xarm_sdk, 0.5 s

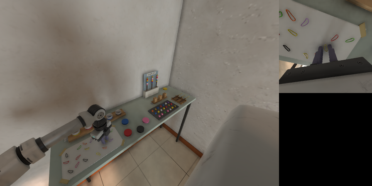R 642 -106 13, 0 0 -100, 49 -87 0, 19. Base. Camera 241 -56 551, 67 -54 -51, -62 -78 0
arm.set_servo_cartesian([642.3, -106.1, 13.3, -179.9, 0.0, 29.5])
arm.set_gripper_position(146)
base.move(0.0, 0.0, 0.0)

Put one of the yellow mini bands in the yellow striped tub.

arm.set_servo_cartesian([642.9, -106.8, 11.4, -179.9, -0.1, 29.4])
arm.set_gripper_position(53)
base.move(-0.1, 0.1, 0.0)
